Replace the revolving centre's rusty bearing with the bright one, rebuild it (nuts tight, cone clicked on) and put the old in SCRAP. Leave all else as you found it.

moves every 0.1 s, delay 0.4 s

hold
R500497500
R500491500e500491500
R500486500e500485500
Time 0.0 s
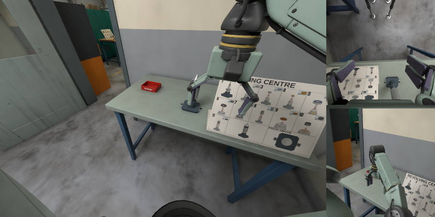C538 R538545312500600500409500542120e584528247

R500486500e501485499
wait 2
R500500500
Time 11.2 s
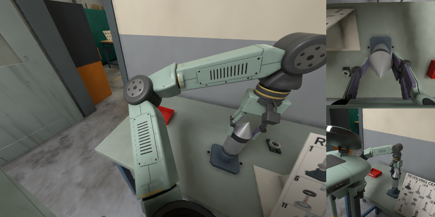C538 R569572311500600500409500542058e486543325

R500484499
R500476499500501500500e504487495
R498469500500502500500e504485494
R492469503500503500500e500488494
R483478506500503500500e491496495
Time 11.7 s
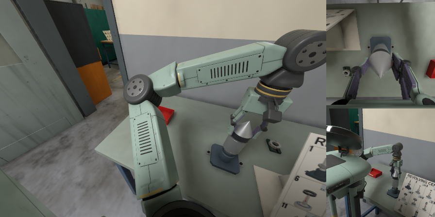C538 R569570311500600500409500542058e486542325

R468489511500502500500e474503493
R457499514500502500500e460507489
R452509516500502500500e453512486
R454518515500502501500e451510480
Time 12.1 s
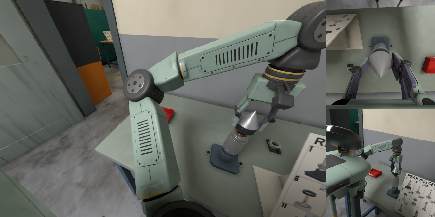C538 R568559312500600500410500544058e487538323

R459527513500502501500e450503472
R463535512500503501500e455507473
R470542509e462509475
R478546507500502500500e470514481
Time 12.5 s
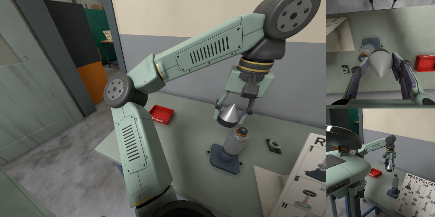C538 R552558317501600500412501547058e473541319

R484549505500502500500e476519488
R488550504500503500500e482523494
R493551503e486511491
R495551501500502500500e489510492
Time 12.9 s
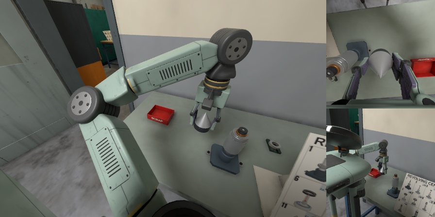C538 R538570322500600500413500550058e454544309

R497543500500502500500e493512497
R499534500500503500500e496515502
R500523500
R501515499
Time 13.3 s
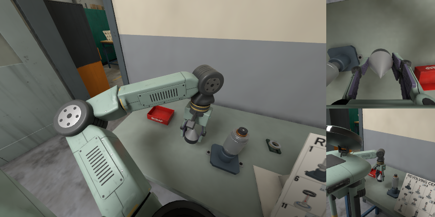C538 R532594324500600500415500553058e446552304

R500506499
R500501500
hold
hold
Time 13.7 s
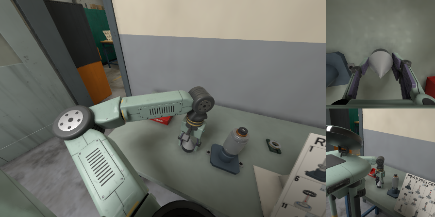C538 R531609324500600499417500556058e444557304

R500501500500500500510
hold
hold
R500500500
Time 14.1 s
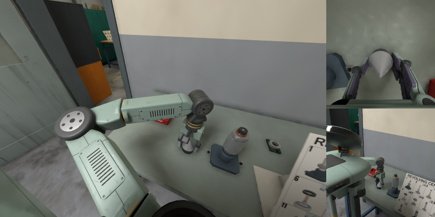C538 R531612324500600500417500556058e444558304

hold
hold
R500485500500505500500
R501470500500510500500
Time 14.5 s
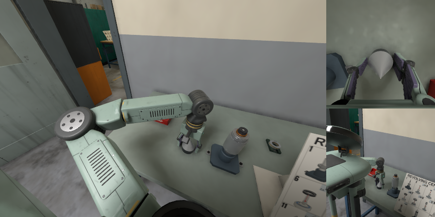C538 R531612324500600499417500556068e444558304

R503457499500512500500
R504451498500512500500
R507446498500512500500e513477503
R510447497500512500500e517476505
R515449495500513500500e521476508
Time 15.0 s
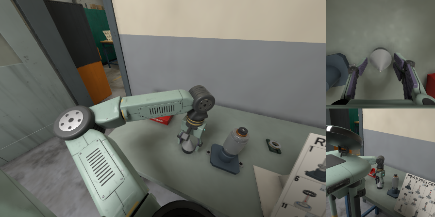C538 R531608324500600500420500560068e444556304

R520450493500513500500e526475510
R526455491499512501500e531474511
R532459489499512501500e536474512
R539467488500513500500e540476513
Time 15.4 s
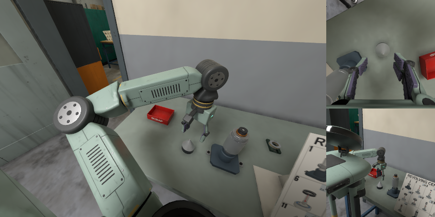C538 R534585323500600500432500574068e449548305

R545475486500513500500e544481516
R548486484500512500500e550495524
R547495484500512499500e549501524
R537507488500512499500e536504517
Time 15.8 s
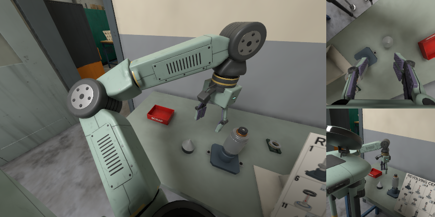C538 R542568320500600500445500583068e461537310

R524514492500512499500
R511515496500512500500
R503511500500512500500
R500511501
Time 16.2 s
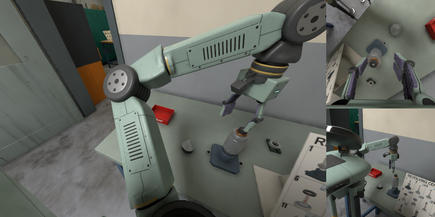C538 R561559314499600500461500592068e481533318

R500512500500503499500
hold
R500503500
hold
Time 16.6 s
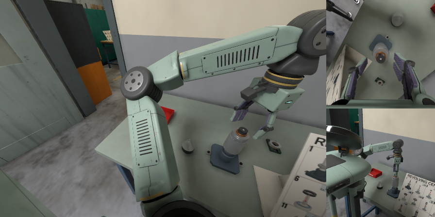C538 R570564311499600500479500598068e487536322

hold
R500500500500500500460
R500500500500500500460
R500500500500500500460
R500500500500500500460
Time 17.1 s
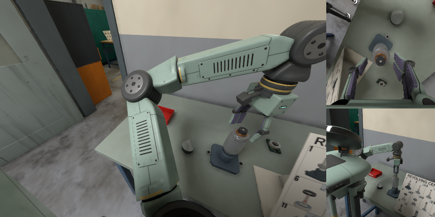C538 R569567311500600500482500598068e486539323

R500500500500500500460
R500500500500500500464
hold
hold
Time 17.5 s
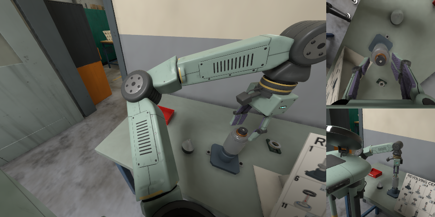C538 R569567311500600500482500598053e486539323

hold
hold
hold
hold
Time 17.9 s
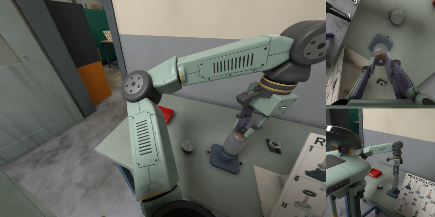C538 R570567311500600500482500598025e486539323

R500500500500496500500
R500500500500477500500e494486490
R500500500500455500500e492483488
R500500500500444500500e494487491
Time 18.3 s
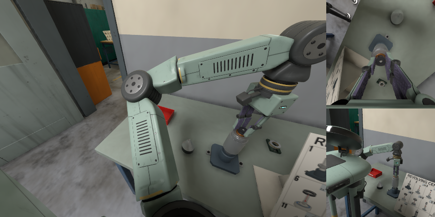C538 R570567311500600500482500598024e486539323

R499500500500442500500e497493495
R499500500500443500500e499498498
R499500500499443500500e499500499
R499500500499443500500e500502502
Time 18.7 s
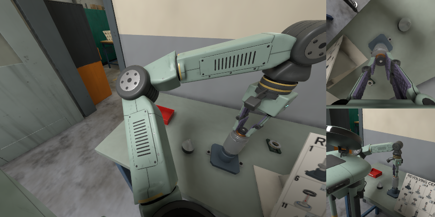C538 R570567311500600500443500582024e484535320

R499500499500442500500e498500500
R499499499500442500500e499499499
R499499499500442500500e499500499
R500499499500443500500e500503502
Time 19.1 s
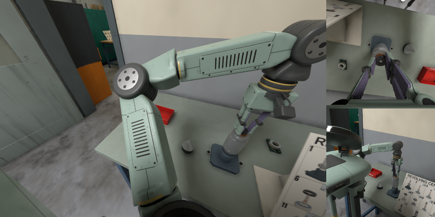C538 R569567311500600500401500515024e484533319

R500499499500442500500e500501501
R500499499500442500500e499498499
R500499499500442500500e499500500
R500499499500442500500e499500500
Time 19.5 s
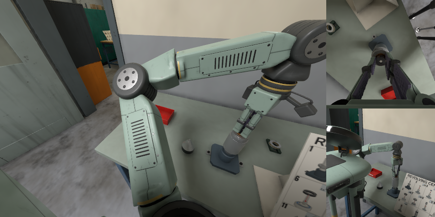C538 R569567311500600500416500445024e483533319

R500499499500442500500e500501500
R500499499500442500500e499499499
R500499499500442500500e500502501
R500499500500442500500e500500500
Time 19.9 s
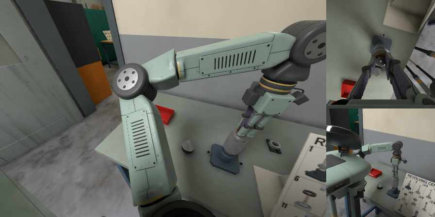C538 R569567311500600500494500400024e483533319

R500499500500442500500e499498499
R500499500500442500500e499498499
R499499500500441500500e501501501
R499499500500442500500e501502501
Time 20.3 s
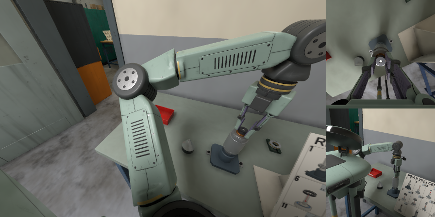C538 R569567311500600500570500428024e483533319

R499499500500442500500e499498498
R499499500500443500500e498495496
R499499500500446500500e497493495
R499499500500465500500
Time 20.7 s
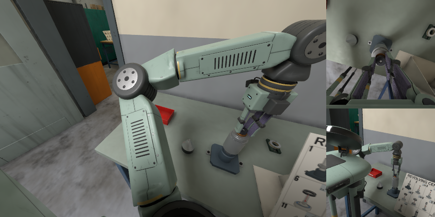C538 R569567311500600500600500503024e483533319

hold
hold
hold
R498499500500500500510
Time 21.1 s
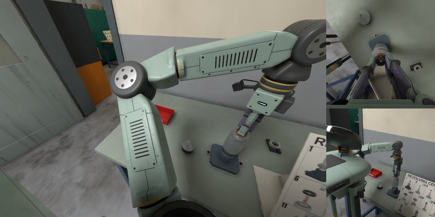C538 R569567311500600500569500572024e483531318

R498499500500504500509
R499499500500522500500e505515511
R500500500500542500500
R501501500500552500500
R500501500501554500500e510520514
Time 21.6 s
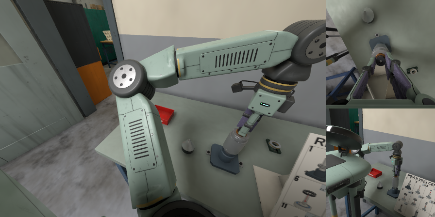C538 R569567311500600500565500576024e482530317

R500500500501554500500e506512508
R500500500500553501500e503503502
R500500500500554501500e500499499
R500500500500554500500e499497498
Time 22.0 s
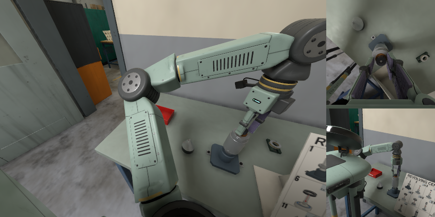C538 R569567311500600500593500536033e485538322

R500500500500555500500e499500500
R500500500500555500500e500501501
R500500500500555500500e501503502
R500500500500555500500e501503502
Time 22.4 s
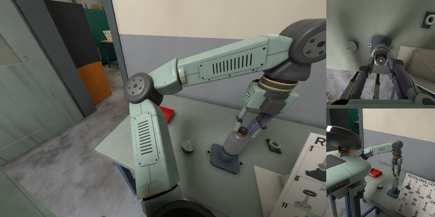C538 R569567311500600500596500471033e487541324

R500500500500553500500e501503502
R500500500500555500500e499500500
R500500500500554500500e498497498
R500500500500554500500e499499499
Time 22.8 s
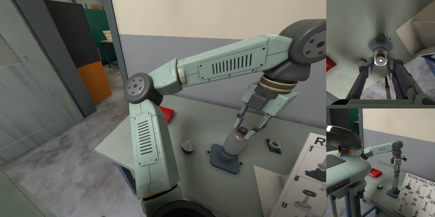C538 R569567311500600500538500407033e487541325

R500500500500555500500e500502501
R500500500500555500500e500500500
R500500500500554500500e499498499
R500500500500554500500e500499500
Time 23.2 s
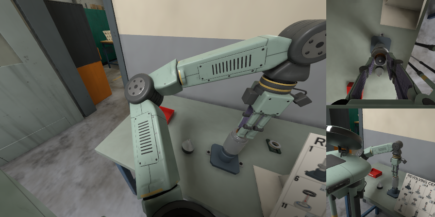C538 R569567311500600500473500404033e487542325

R500500500500553500500e500501501
R500500500500554500500e499499499
R500500500500553500500e499498498
R500500500500554500500e500500500
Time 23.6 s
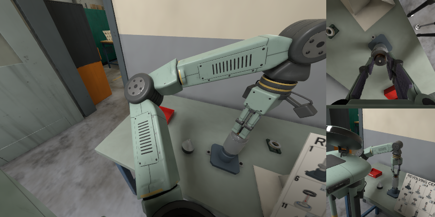C538 R569567311500600500408500460033e487542325

R500500500500554500500e501501501
R500500500500553500500e500498499
R500500500500553500500e504506504
R500500500500550500500
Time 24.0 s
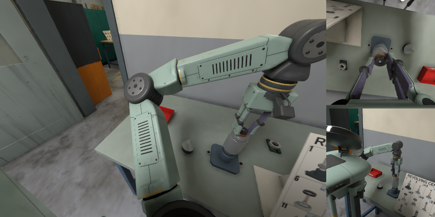C538 R569567311500600500406500535033e487541325

R500501500500533500500
hold
hold
R500499500
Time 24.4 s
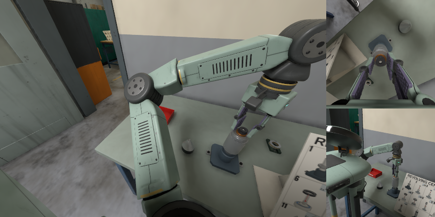C538 R569567311500600500457500590033e488542325

R501500500500500500480
hold
R500500500
R500500500500499500500
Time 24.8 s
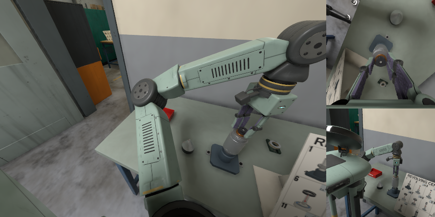C538 R569567311500600500485500599033e490547328

R500500500500495500500
R500500500500477500500e491485491
R500499500500456500500
R500499500500445500500
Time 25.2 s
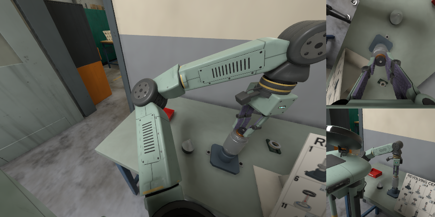C538 R569567311500600500485500599025e490547328

R499499500500441500500
R499499500500442500500e490479485
R499499500500441500500e495489492
R499499500500443500500e500499500
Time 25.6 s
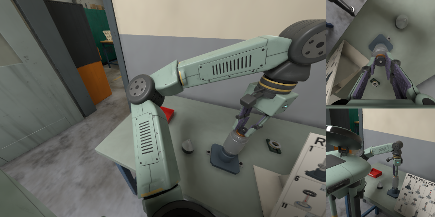C538 R569567311500600500456500590024e487541325

R499499501500442500500e500500500
R499499501500442500500e499498498
R498499500500443500500e499499499
R498499500500442500500e500503502
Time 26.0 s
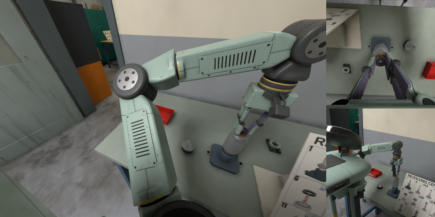C538 R569567311500600500407500537024e483533319

R498499500500441500500e500502501
R498499500500442500500e498498498
R498499500500443500500e498499499
R498499500500443500500e499500500
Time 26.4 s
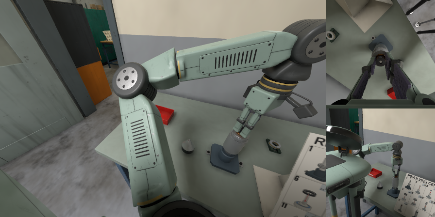C538 R569567311500600500415500448024e483532319

R498499499500443501500e500500500
R498499499500443501500e500499499
R498499499499443500500e500502501
R498499499499443500500e499500500
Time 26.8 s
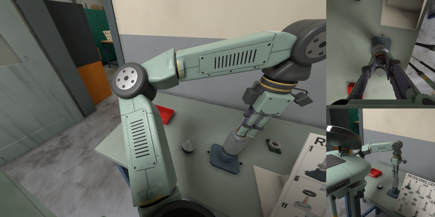C538 R570567311501600500482500402024e483533318

R498499499499443500500e500501501
R498499499499442501500e501501501
R498499498499442500500e501502501
R499499498499442500500e500500500
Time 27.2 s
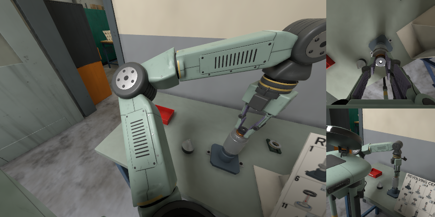C538 R569567311501600501560500420024e483532318

R499499498500442500500e501502502
R499499499499441500500e499497498
R499499499499446500500e499498498
R499499499500465500500e500500500
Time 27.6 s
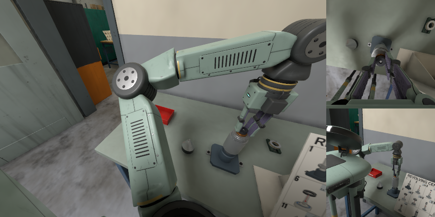C538 R569567311500600500598500479024e483533318

R499499499500486500500
hold
hold
R500499499500501500510
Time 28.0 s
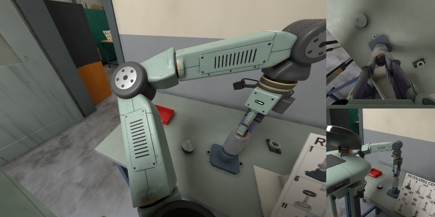C538 R569567311500600500576500565024e483532318

R500499499500505500509
R500499499500522500500
R500500500500541500500
R500501500500553500500e513530520
